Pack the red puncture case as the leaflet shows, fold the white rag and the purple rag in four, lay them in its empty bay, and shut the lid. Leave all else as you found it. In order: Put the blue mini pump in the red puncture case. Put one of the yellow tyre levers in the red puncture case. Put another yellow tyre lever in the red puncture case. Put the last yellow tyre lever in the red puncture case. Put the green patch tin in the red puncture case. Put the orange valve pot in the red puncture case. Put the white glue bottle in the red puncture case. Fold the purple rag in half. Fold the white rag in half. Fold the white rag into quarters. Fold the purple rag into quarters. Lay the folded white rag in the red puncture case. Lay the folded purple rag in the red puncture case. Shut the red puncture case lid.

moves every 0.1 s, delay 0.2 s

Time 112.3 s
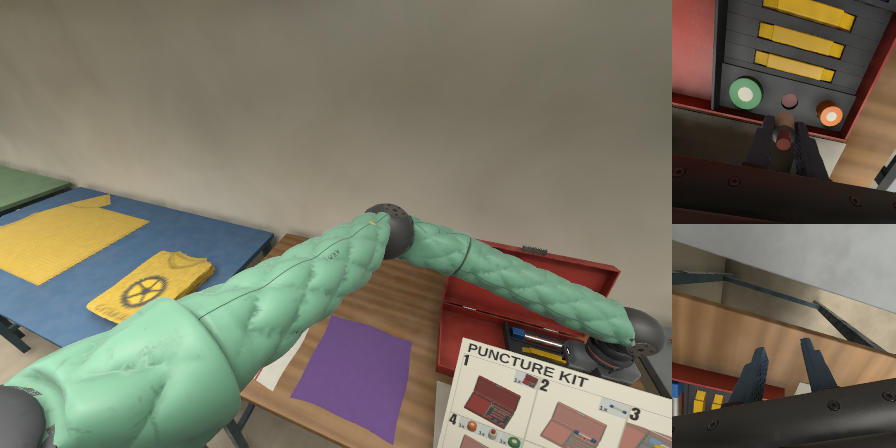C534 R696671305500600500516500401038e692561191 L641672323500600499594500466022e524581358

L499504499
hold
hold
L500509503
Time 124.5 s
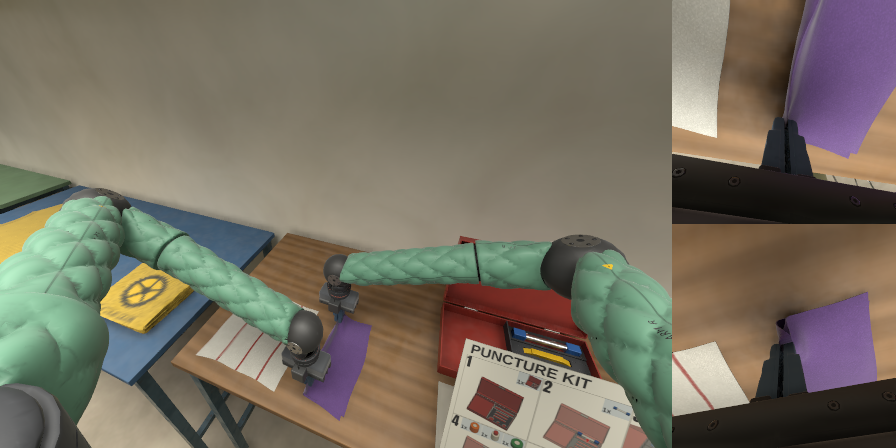C534 R502686380500600499592499461002e609582332 L482686333500600500592500461002e374576364

hold
R501501499
hold
R500501499500500500516 L501501499500500500516
R500500499 L501500499
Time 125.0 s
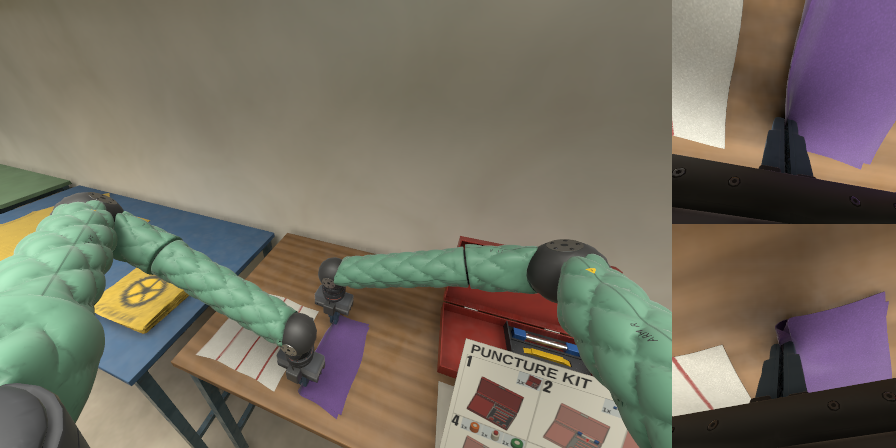C534 R499689381500600500592500461002e605586333 L479689334500600500592500461002e371577362

hold
R501499499
hold
hold
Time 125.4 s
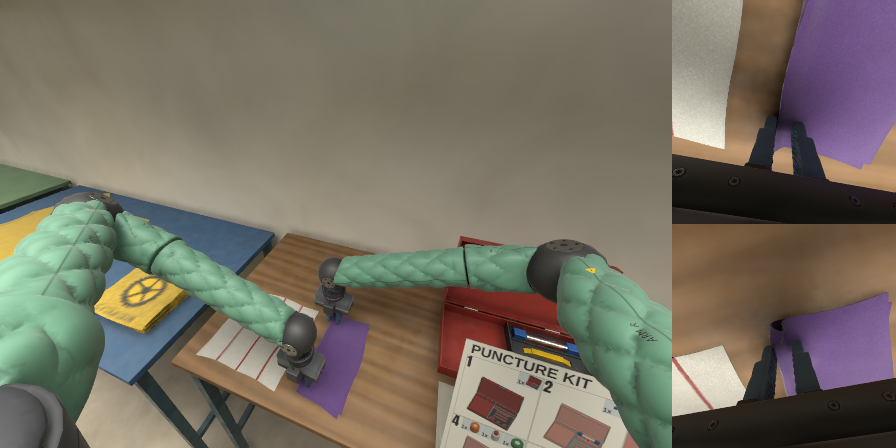C534 R499689381500600500592500461018e605586333 L479689334500600499592500461018e371577361

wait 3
L495496501
L489492503501500500503
L489486503
R500499499 L492480503500500500507
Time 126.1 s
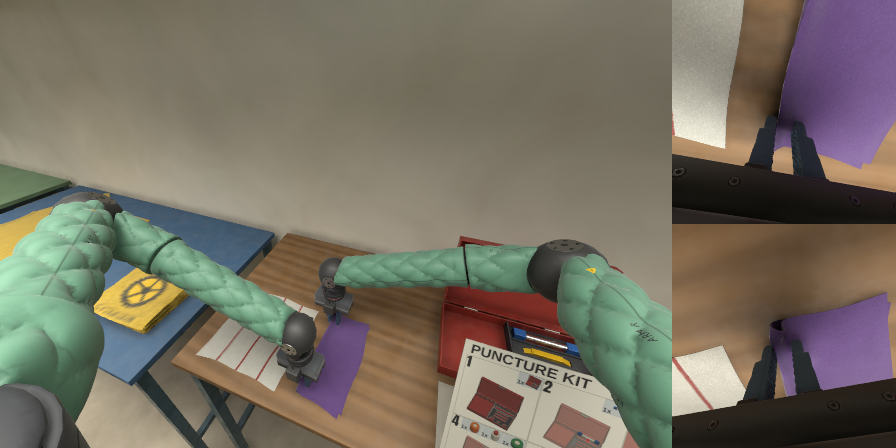C534 R499689381500600500592500461018e604586333 L478688334500600500592500461018e370576361

R496497501 L495477505
R491493503500500500503 L495479506500500501506
R490486504 L485484508
R491480504501500500508e492489505 L473490509500500500505
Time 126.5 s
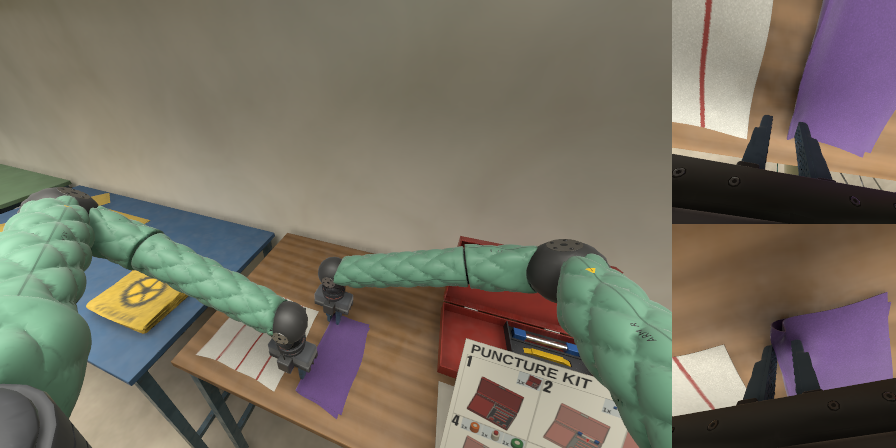C534 R498688381500600500592500461018e604586333 L474680337501600500592500461027e363571356

R489477504e491487506 L462496508e456498459
R485478504500500500506e487490506 L456499506500500500504e454501453
R477483506e479496507 L453500504
R470488509500499500505e471499508 L457500504500499500503
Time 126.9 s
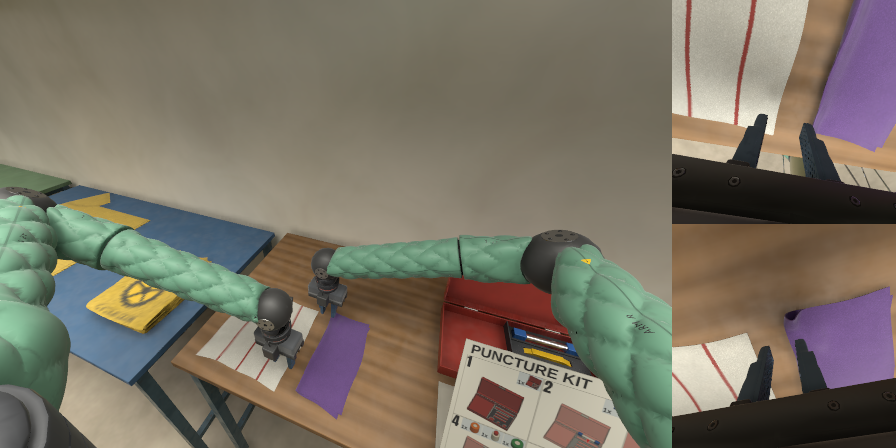C534 R493681384500600500592500461026e601581335 L464675341500600500592500461038e350568345

R462495510e462503509 L459501504
R457499512500500500505e454508509 L462501504
R454500514e452508507 L467500504
R455499516501500500504e451508505 L473499505501500501503
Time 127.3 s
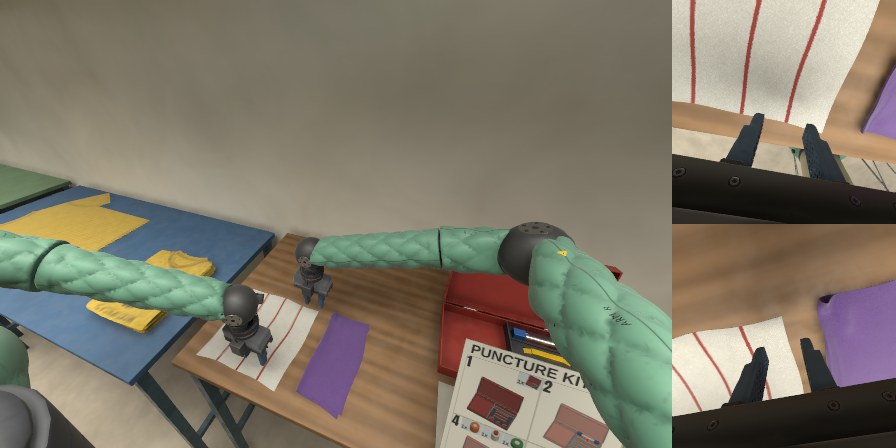C534 R481675388500600499592500462037e589580339 L444675343501600500593499462045e333566324

R459500516e453508503 L481500505
R463500514e456508501 L488500506
R472500509e466506500 L497500506
R480500504501499501500e476504500 L502500506
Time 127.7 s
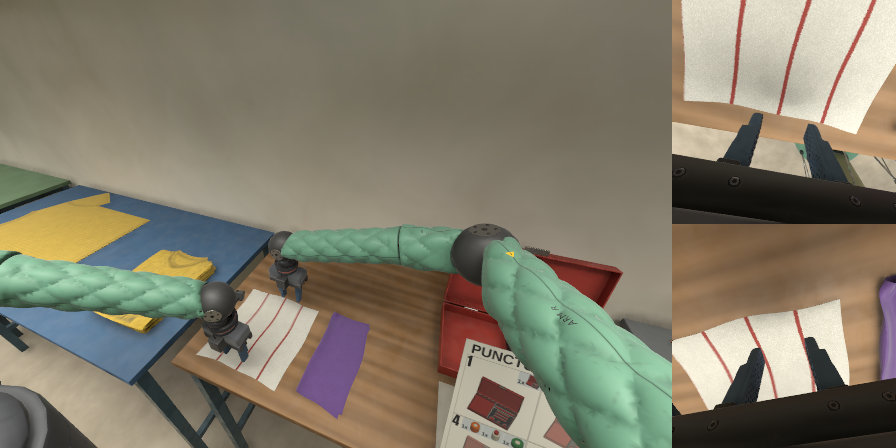C534 R462675395501600499592499462046e569583341 L432675346500600500593500462048e326565311

R490500501 L503500503
hold
L501500499500500500500
L501500499
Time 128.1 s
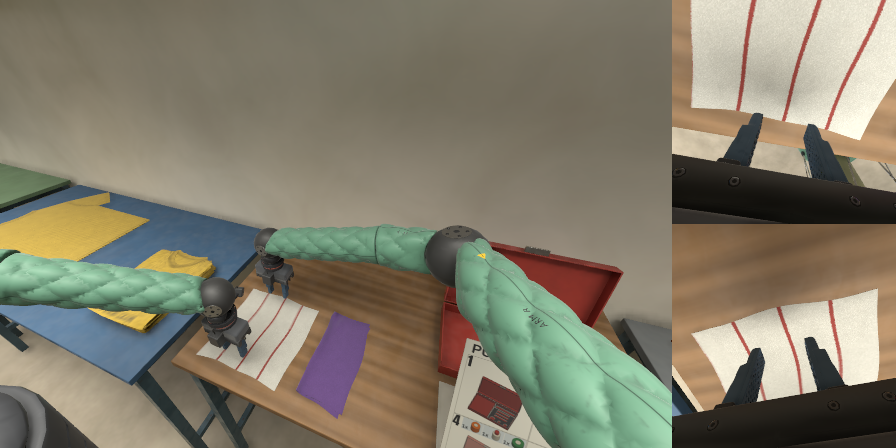C534 R452675398500600500593500463046e559584341 L432675348500600500593500462048e326564311

R500502499 L501501499
R501509499500502500500 L502509500500501500500
R502518499500503500500 L502519501500503500500
R504527499500504500500 L503526501500504500500
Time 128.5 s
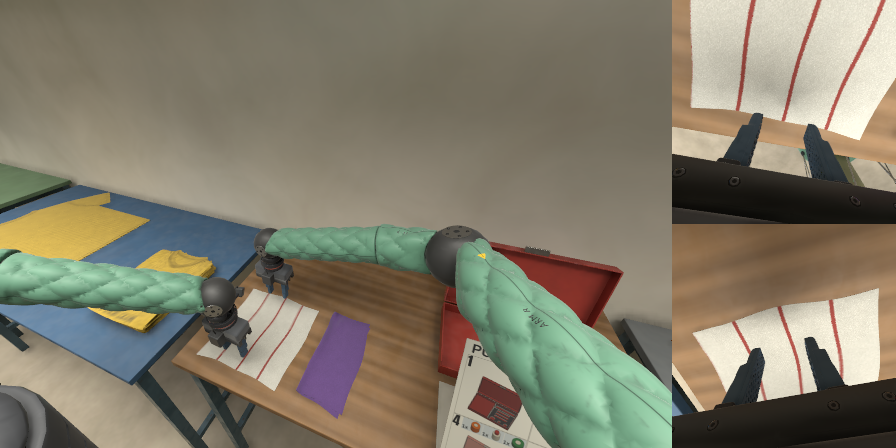C534 R452675398500600500593500463046e559584341 L432675348500600500593500462048e326564311

R504530499500504500500 L503529502500504500500
R502526499500503500500e490515496 L503526500
R501518499501501500496 L501518500500501500495e506507509
R501509498 L500509499
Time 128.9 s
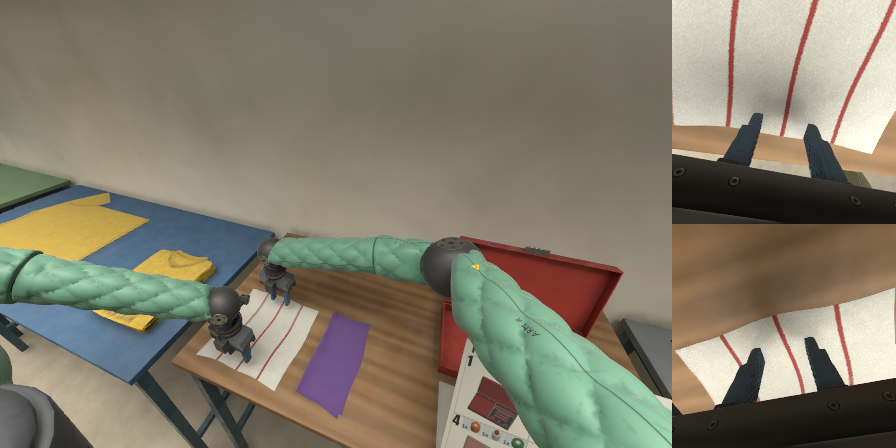C534 R453686398500600499591500458046e558591339 L433686349500600499591500458048e330567318

R501503498500499500492 L500503498500499500487
hold
R500503499500499500490 L500502499500499500490
R500503499500499500490 L500502499500499500490
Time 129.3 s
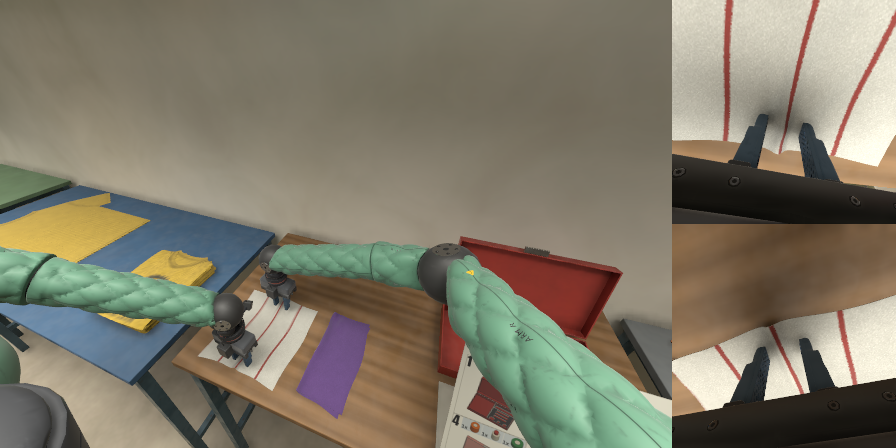C534 R453691398500600500590500457035e556593339 L433690350500600499590500457035e331569321

R501503499500499500493 L501503499500499500493
hold
R501503499500499500492 L500502499500499500492
hold
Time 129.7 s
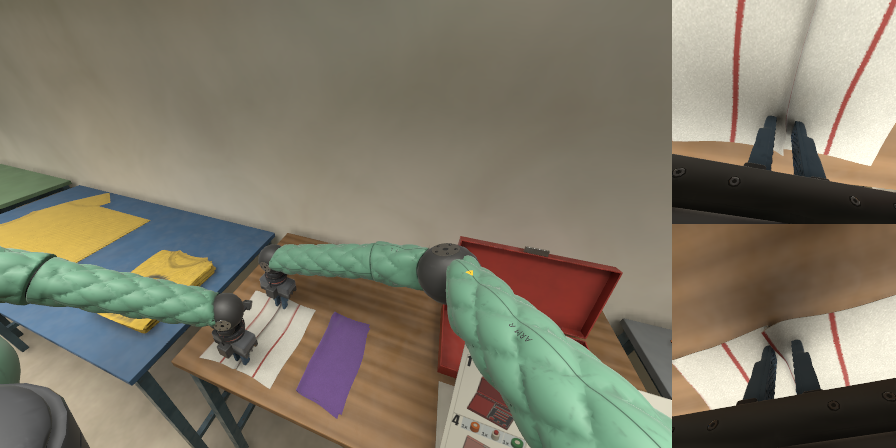C534 R453691398500600500591500459018e556593339 L433690350500600499591500458019e331569321

R501503499500499500496 L500503499500499500496
hold
L500502499501499500500
hold
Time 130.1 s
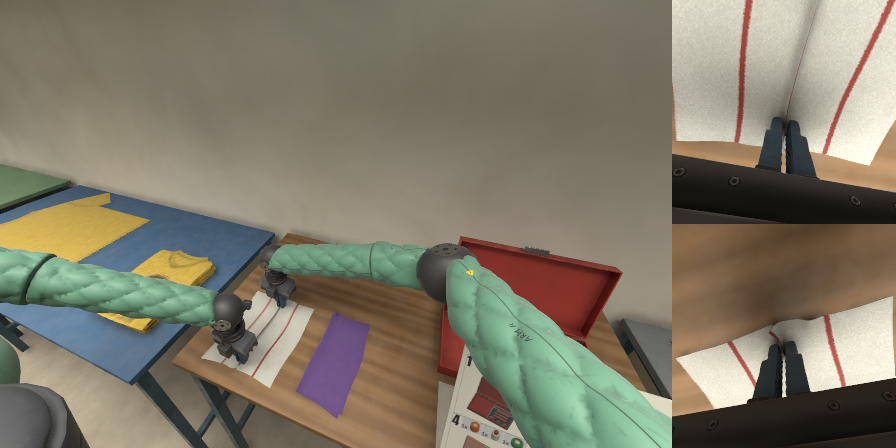C534 R453690398500600500592500460006e556593339 L433690350500600499591500459006e331569321

R501503499500499500500 L501503499500499500500
hold
R501502499500499500500 L500502499500499500500
R501499498 L500499499
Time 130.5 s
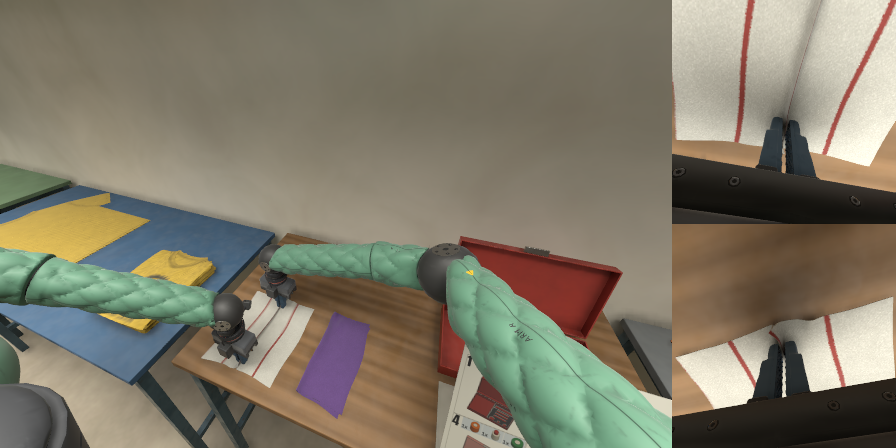C534 R453690398500600500592500460006e556593339 L433690350500600500592500460006e331569321

R501495498500500500495 L501495499
L501495499500500500495
R500497499
hold
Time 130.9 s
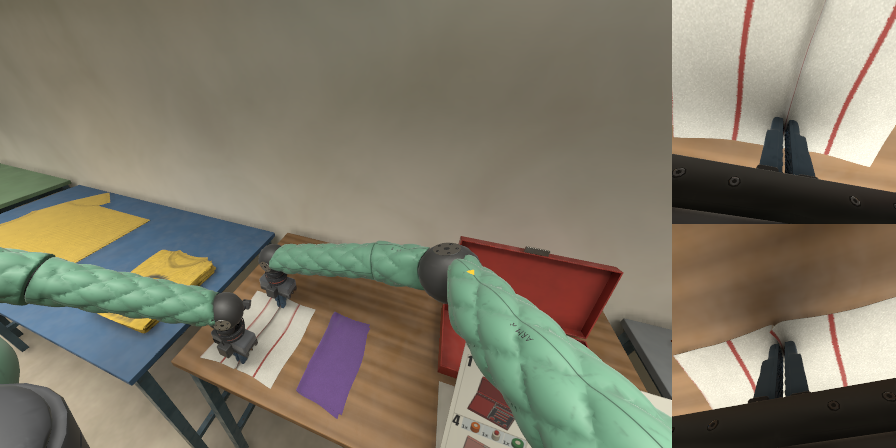C534 R453690398500600500592500461002e557592339 L433689350500600499592500461005e331568320

hold
hold
hold
R498488499 L498488500
R495475501 L495476502
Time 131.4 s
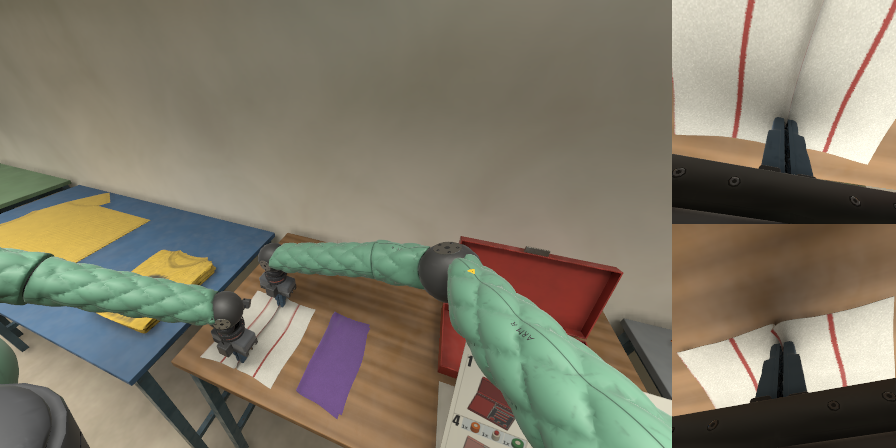C534 R453689398500600500592500461002e557592339 L433689350500600499592500461002e331568320

R492462502e495481504 L492463503
R491455503e494474505 L490455504
R489449503 L490450504
R491451502 L492451504
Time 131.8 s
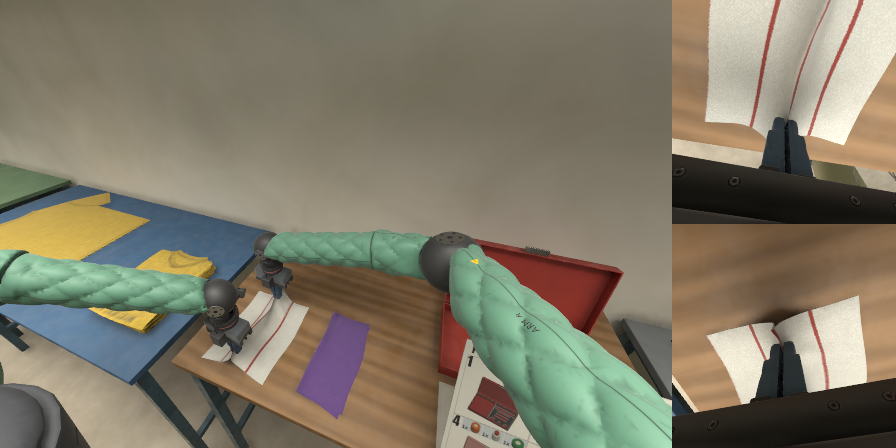C534 R450677399500600500592500461002e557587340 L430676351500600500592500461002e327566313

R503466497 L504467498500500500500
R518487492 L518488492
R527506489e525500500 L528506489
R530518487e525505499 L530518488
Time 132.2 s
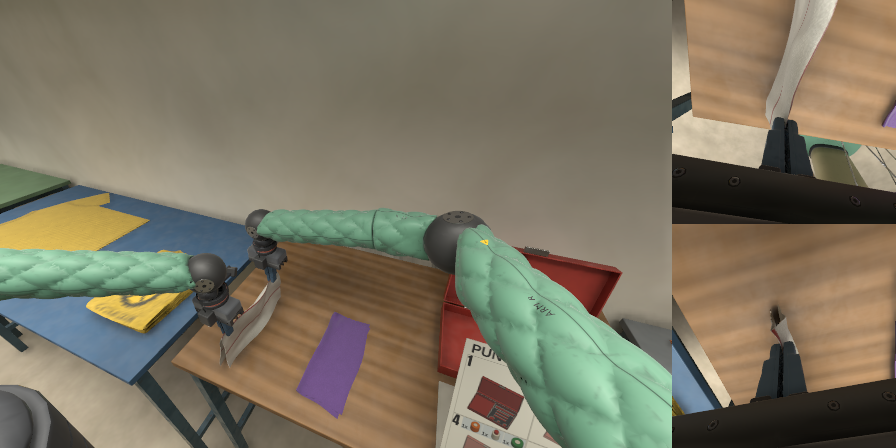C534 R450660399500600500592500461002e558576343 L430660352500600500592500461002e322563303

R529523486e526510497 L529524487
R528524487e522512497 L527524486
R527524487 L527524487
R526523488 L526524488e524510535
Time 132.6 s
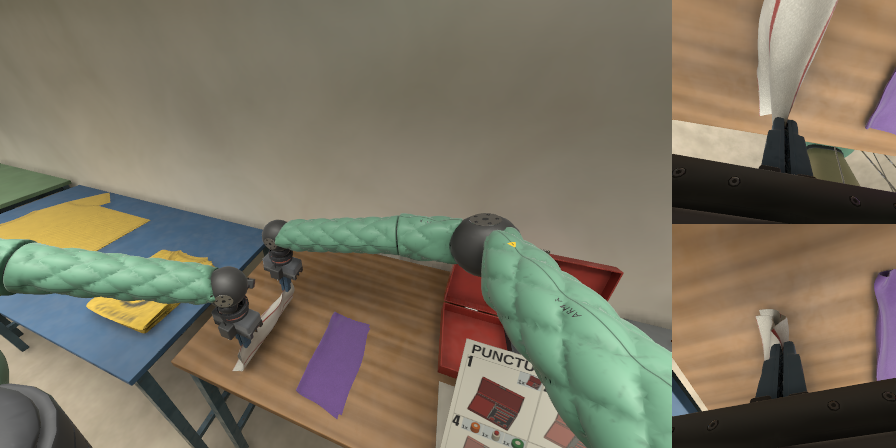C534 R462667394500600500592500461002e570577342 L442667347500600499592500461002e328565316

R525525488 L524525488e525509534
R522525490 L522523490e524512529
R520523491 L520523490e523513526
R520524490 L520524490
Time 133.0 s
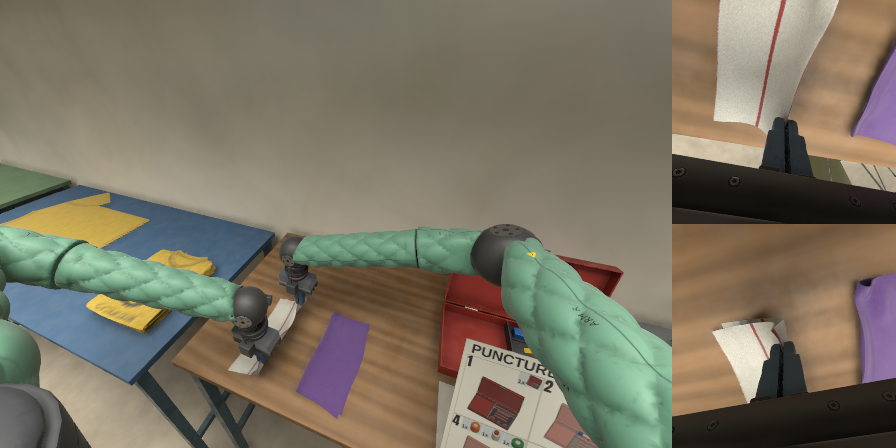C534 R472678389500600500592500461002e580582340 L452678342500600500592500461002e338569331

R518520492 L518520492
R514517493 L514517493
R508510495 L508509495
L503503498
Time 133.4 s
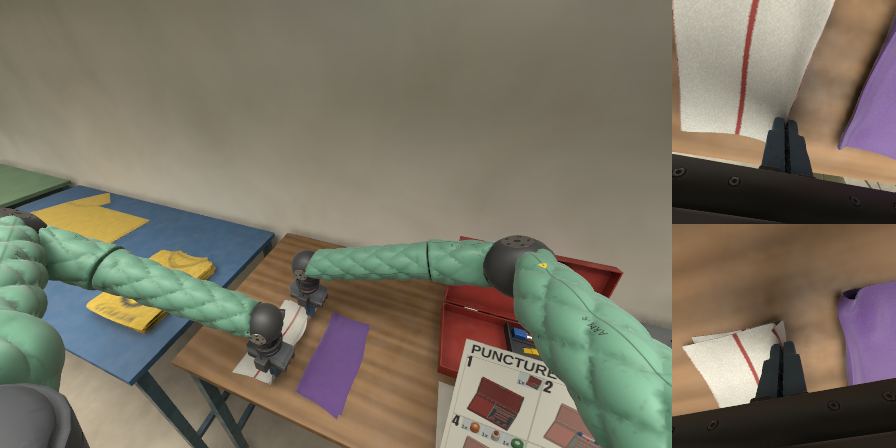C534 R480687386500600500592500461002e587587337 L460688339500600499592500461002e348575342

hold
hold
hold
R501499499500500500516 L500499499500500500516
hold
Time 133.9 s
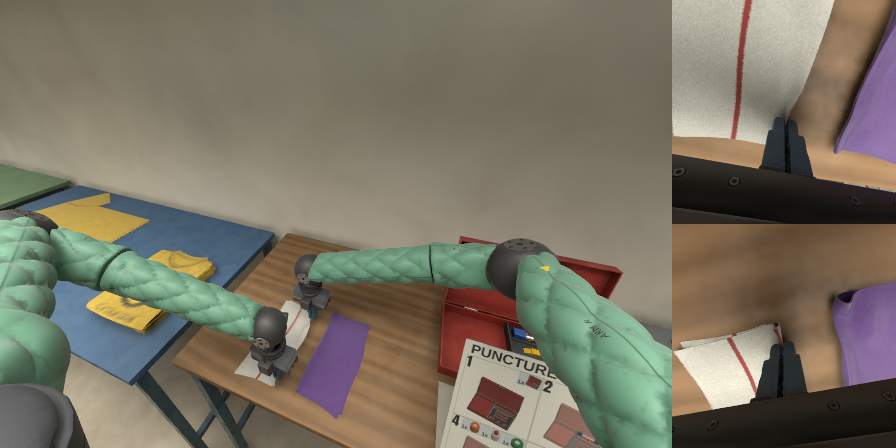C534 R481689385500600500592500461002e588588337 L462689338500600500592500461002e350577344

hold
hold
hold
hold
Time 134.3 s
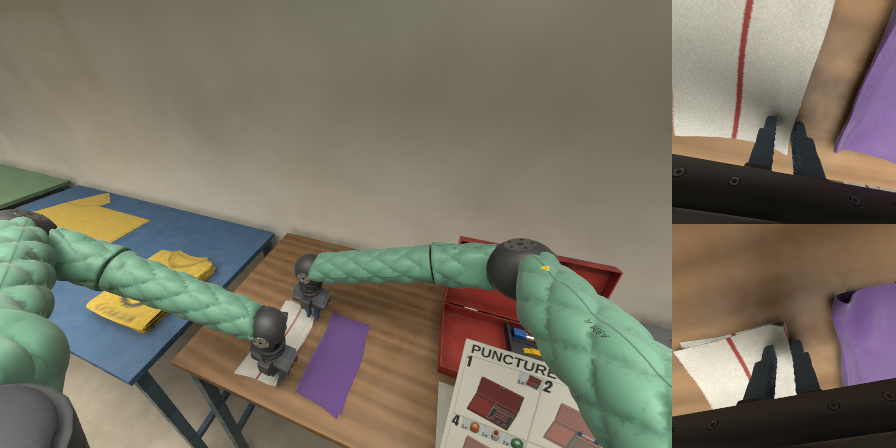C534 R481689385500600500592500461018e588588337 L461689338500600499592500461018e350577344

hold
R507495496
R514490493500500500504
R514481494e513486500
R511472495500500500508e514481500 L502499498
R517467492e521478498 L508496496
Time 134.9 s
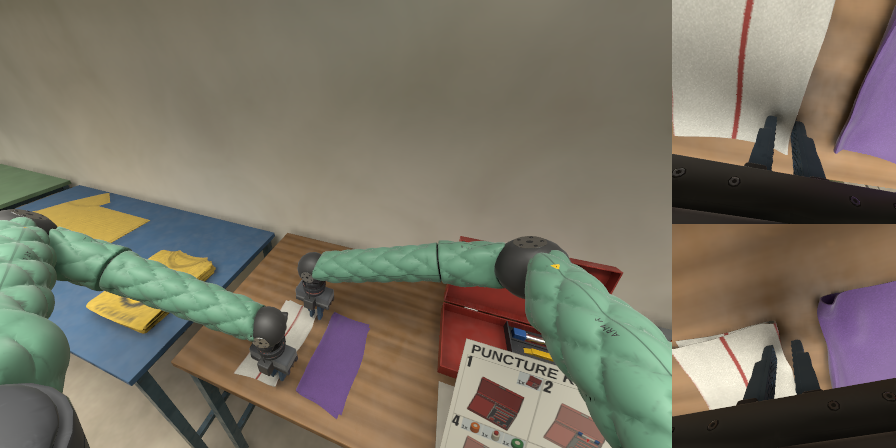C534 R485686384500600500592500461019e592587336 L461689338500600499592500461018e350577344

R528470488 L513490494501500500505
R540474485 L513480494
R546480482 L510473498500499500509
R548482481e544483483 L509474513500495500500
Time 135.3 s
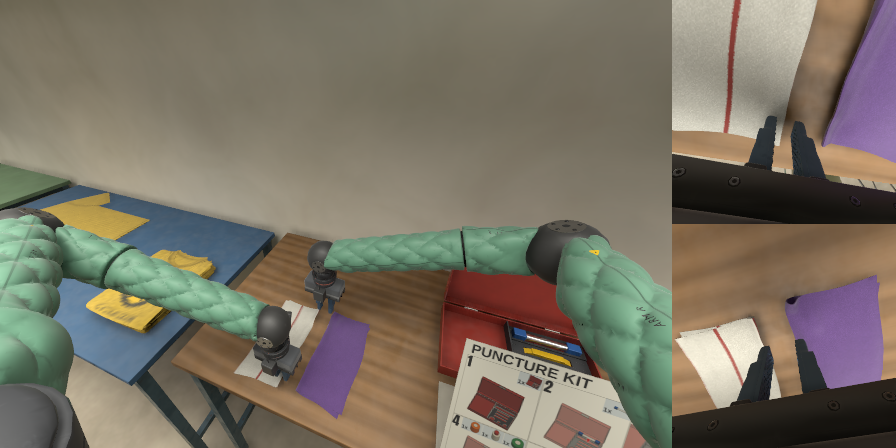C534 R495672380500600500592500461026e602577335 L465685337500600500592500461018e352577346

R547484481e543483481 L511480530500490500500
R548484482e544485478 L513489542500486500500
R549484481e543486476 L516496549500484500504
R548483481e542486474 L517500550500484500500
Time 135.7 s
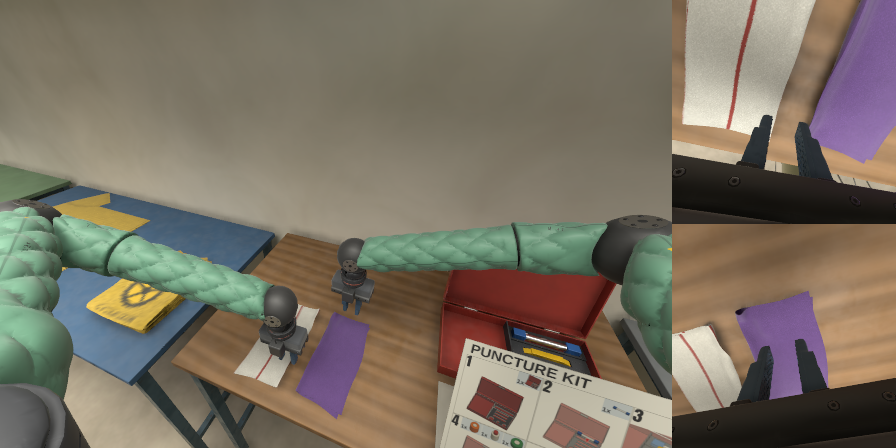C534 R515665373500600500592500461026e622570328 L469676346500600500596500471027e353574347

R548482481e541485472 L516500551500484500500
R548483481e540485470 L516500550500483500500
R547484482 L516500549501483500503e523498518
R548484481 L516500550501484501500
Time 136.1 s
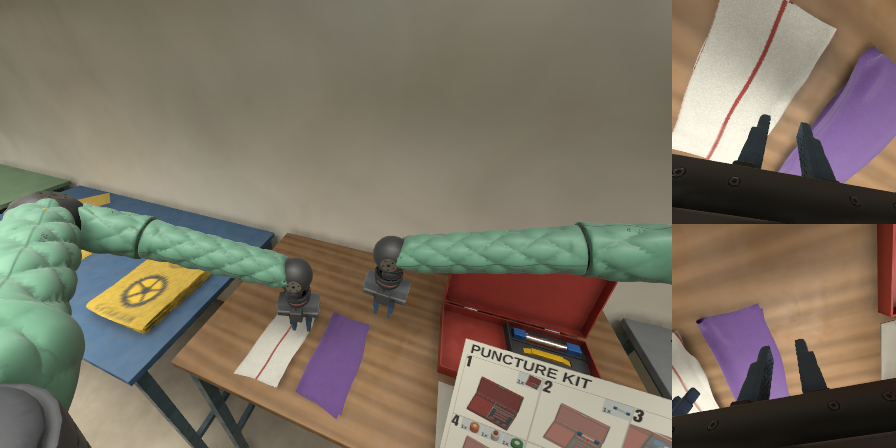C534 R536657365500600500592500461026e641562316 L476675368500600499600500496031e359572354

R547482481 L516499550501484500500
R547485480 L516500549501483500500
R547483481 L514498547501483500504
R549483481e532488457 L511496540500482500500e521500513
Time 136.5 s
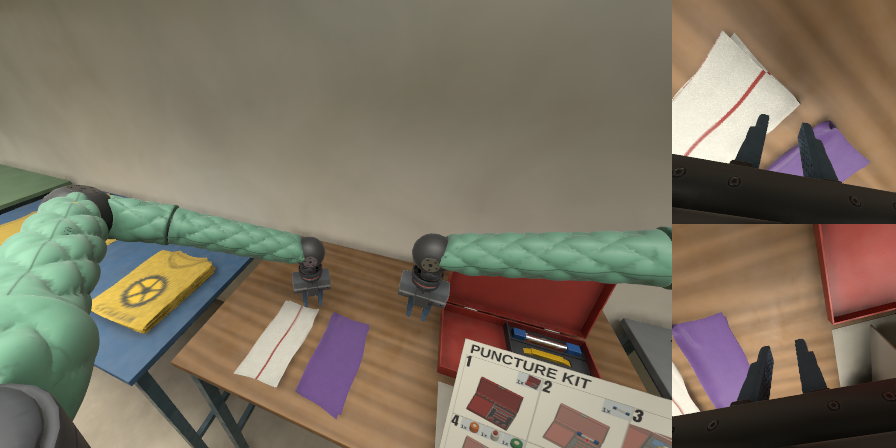C534 R556650357500600500592500461026e658556300 L482675390500600500598500521034e369572361

R548484481e531488456 L506494530500482500500
R548483481e528490455 L500490515501482500500
R548483481e526490454 L492487499501481500504
R547484481 L483486480501481500500
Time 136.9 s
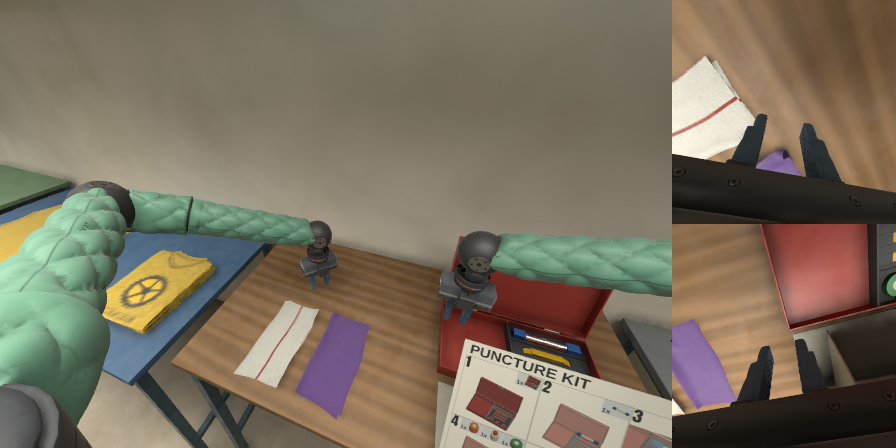C534 R577643350500600500592500461026e673552281 L486674406500600499589500546038e376573366

R546482482 L477486466501482500500
R546484481 L473494458500483500500
R548483482e516495453 L471499456499483500504
R548484482e514495453 L471506455499483500500
